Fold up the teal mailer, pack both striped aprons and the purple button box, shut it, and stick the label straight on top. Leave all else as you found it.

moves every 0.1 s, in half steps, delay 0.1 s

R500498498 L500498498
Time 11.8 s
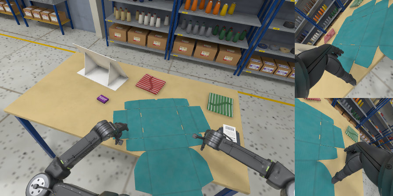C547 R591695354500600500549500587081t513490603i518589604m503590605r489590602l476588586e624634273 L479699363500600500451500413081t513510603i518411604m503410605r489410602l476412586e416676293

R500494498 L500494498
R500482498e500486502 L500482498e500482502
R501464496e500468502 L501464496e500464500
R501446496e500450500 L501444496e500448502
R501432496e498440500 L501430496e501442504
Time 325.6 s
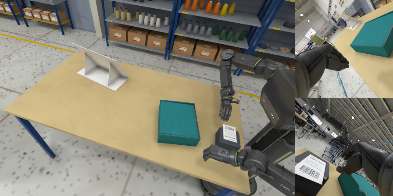C547 R635694391479568430474427436030t513518604i518560605m503560605r489562602l477563592e664655505 L584682328476596514580528448000t512465604i517459605m504459605r490458602l477456592e670643261

R554510479489452512500e417436459 L515502479505476503500t501496499i500502500m500501500
R544506485494462509500e425436461
R528502494497476505500 L508500492502490502500
hold
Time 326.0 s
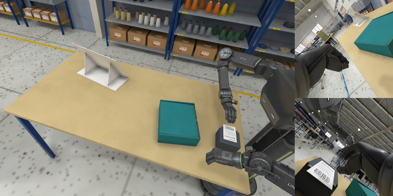C547 R642695388490564424492423436030t513518604i518560605m503560605r489562602l477563592e654648500 L585682325473595514585531457000t512466604i518458605m504459605r490458602l477456592e673638260

hold
hold
R502500500
B500500499
B500500489
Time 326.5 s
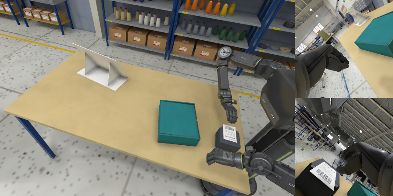C547 R643695389492564424493423436030t513518604i518560605m503560605r489562602l477563592e653647499 L585682325472595514585531458000t512466604i518458605m504459605r490458602l477456592e674638260

B500500471
B500500454
B500500444
B500500443
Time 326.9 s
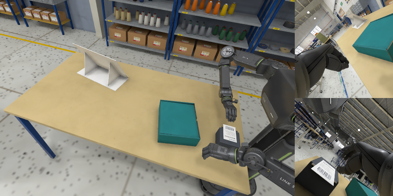C547 R643696396483564425486423437030t513518604i518560605m503560605r489562602l477563592e666647505 L579682340474595517580531448000t512466604i518458605m504459605r490458602l477456592e660638266

B500500451
B500500468
L502498498
hold
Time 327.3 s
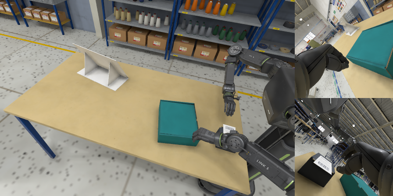C547 R645696404476564427480423439030t513518604i518560605m503560605r489562602l477563592e678647509 L575682354476595519574531440000t512466604i518458605m504459605r490458602l477456592e648638272

hold
hold
hold
R523540497491500504500t500502500i500499500m500498500r500498500l500498500
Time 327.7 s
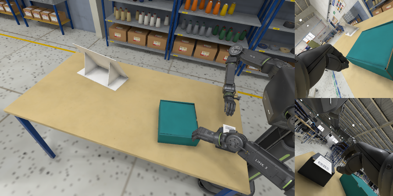C547 R645696403476564427480423439030t513518604i518560605m503560605r489562602l477563592e678647509 L575682353476595519574531441000t512466604i518458605m504459605r490458602l477456592e648638271

R539578490482500506500t500503500m500499500
R541596474478500507500t500509498i500496499m500498499r500498500
R526584459480500508500t500502500i500499500m500499500
R507556448487500505500t500498500
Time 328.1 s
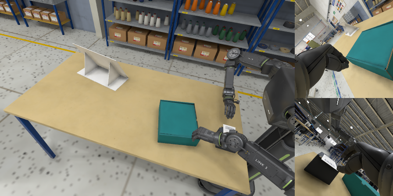C547 R649706401474557422482418446022t513523604i518558605m503558605r489559602l477561592e676658505 L575682353476595519574531441000t512466604i518458605m504459605r490458602l477456592e648638271

R495530448
R490514451
R489504457498502500500
R492502470
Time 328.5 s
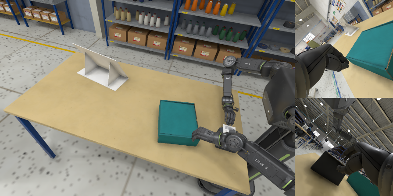C547 R648711393474553420484415449026t513520604i518559605m503558605r489559602l477561592e672666499 L575682353476595519574531441000t512466604i518458605m504459605r490458602l477456592e648638271

R496498483
hold
hold
hold
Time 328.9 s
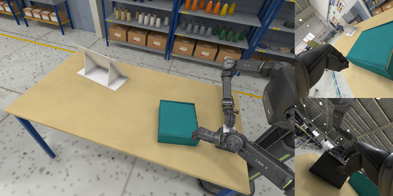C547 R647711390473553419483415450026t513520604i518559605m503558605r489559602l477561592e671668498 L575682353476595519574531441000t512466604i518458605m504459605r490458602l477456592e648638271

Rt500502500i500498500m500497500r500497500l500497500
Rt500504500i500496500m500495500r500494500l500495500
Ri500496500m500495500l500495500
Rt500504500i500496500m500495500r500494500l500495500
Rt500503500i500496500m500495500r500494500l500495500
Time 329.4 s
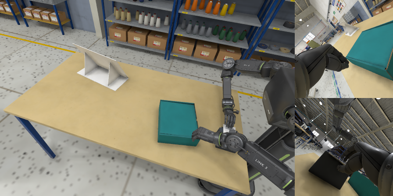C547 R647711390473553419483415450018t513523604i518555605m503553605r489554602l477556592e671668498 L575682353476595519574531441000t512466604i518458605m504459605r490458602l477456592e648638271

Rt500503500i500496500m500495500r500494500l500495500
Rt500503500i500495500m500495500r500494500l500495500
Rt500504500i500495500m500495500r500494500l500495500
Ri500495500m500495500r500495500l500495500
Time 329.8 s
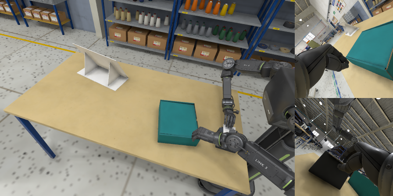C547 R647711390473553419483415450009t513527604i518550605m503547606r489546603l477550592e671668498 L575682353476595519574531441000t512466604i518458605m504459605r490458602l477456592e648638271

Rt500504500i500495500m500499499l500495500
Rt499504500i500495500m500500499r500499499
Rt499504500i500495500
Rt500505500i500500499
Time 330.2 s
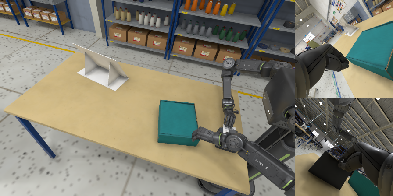C547 R647711390473553419483415450003t513530605i518545606m503547605r489544603l477544592e671668498 L575682353476595519574531441000t512466604i518458605m504459605r490458602l477456592e648638271

Rt500503499i500496499m500499500l500496500
Rt501508497i499494497m500498499
Rt501511495i499490496m500496498r501498499
Rt501512495
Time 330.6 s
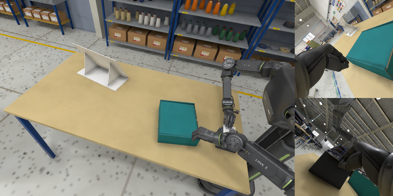C547 R647711390473553419483415450002t513532604i518545606m503546605r489544602l477541592e671668498 L575682353476595519574531441000t512466604i518458605m504459605r490458602l477456592e648638271

R503498503t501510497
R503496505
R505490507
R506484510t501508497
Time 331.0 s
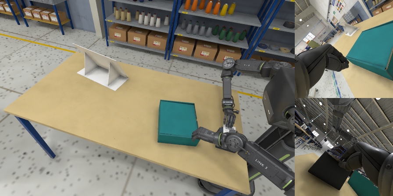C547 R647710390473553419483415450000t513534604i518545606m503546605r490544602l477540592e672667499 L575682353476595519574531441000t512466604i518458605m504459605r490458602l477456592e648638271

R507474514i499491497
R508464518
R508450518
R507438516
